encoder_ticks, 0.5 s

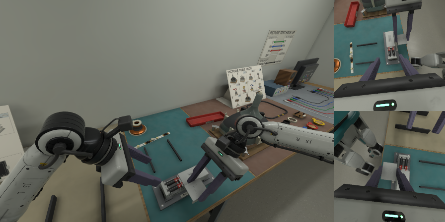R joints 69 64 -77 117 -73 70 -59, 356 -151 85, -15 53 -84, 96 27 0, 51. L joints 47 22 -40 123 -114 98 0, 396 -8 163, 16 -55 -82, -96 -28 0, 70. Torso joints 299. Base. Camera 158 -15 529, 83 -15 -54, -17 -98 0
2829,2779,1173,3382,1216,2842,1380,51,2585,2297,1595,3452,748,3164,2047,70,299,0,0,2048

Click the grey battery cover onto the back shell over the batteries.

2851,2687,1163,3340,1169,2857,1437,43,2585,2296,1594,3451,748,3164,2047,70,299,0,0,2048
